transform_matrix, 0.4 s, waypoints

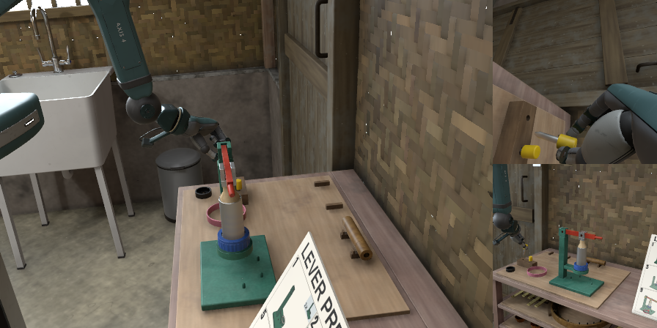R 525 285 126, 59 -13 -79, 37 92 13, 5, tips 16 32 124, 16 60 125, 7 45 63. Base. Camera 761 -727 584, -16 89 -42, 99 15 -7
matrix: -0.714 0.372 0.594 0.525 0.374 0.919 -0.126 0.285 -0.592 0.132 -0.795 0.126; gripper: 0.005; thumb: 0.016 0.032 0.124; index: 0.016 0.060 0.125; middle: 0.007 0.045 0.063
base: 0.000 0.000 0.000

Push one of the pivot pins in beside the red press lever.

matrix: -0.640 0.668 0.380 0.515 0.698 0.712 -0.076 0.236 -0.322 0.216 -0.922 0.149; gripper: 0.000; thumb: 0.016 0.041 0.121; index: 0.016 0.052 0.123; middle: 0.007 0.044 0.063
